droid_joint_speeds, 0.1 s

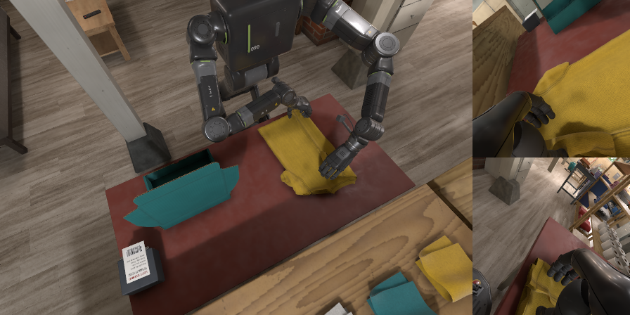R joints 49 18 -89 116 42 -60 12, 229 104 33, 0 0 -100, 7 100 0, 48, tips 15 14 124, 21 78 125, 4 77 125, -13 78 122, -28 80 109. L joints 74 27 -96 68 111 -45 -53, 527 65 36, 0 0 -100, -18 98 0, 49, tips 15 -14 125, 21 -79 125, 4 -78 126, -12 -78 122, -28 -78 110. Torso joints 339. Base. Camera 771 -428 932, -45 17 -88, 44 90 -5

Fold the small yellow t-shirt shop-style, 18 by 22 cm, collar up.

[0.13, 0.02, 0.11, 0.25, 0.12, -0.22, 0.12, 0.50, 0.000, 0.000, 0.000, 0.000, 0.000, 0.000, 0.000, 0.000, 0.000, 0.000, 0.000, 0.000, 0.000, 0.000, 0.000, 0.18, 0.05, 0.00, 0.20, -0.05, -0.08, 0.23, 0.51, 0.000, 0.000, 0.000, 0.000, 0.000, 0.000, 0.000, 0.000, 0.000, 0.000, 0.000, 0.000, 0.000, 0.000, 0.000, 0.000, 0.000, 0.000, 0.00]
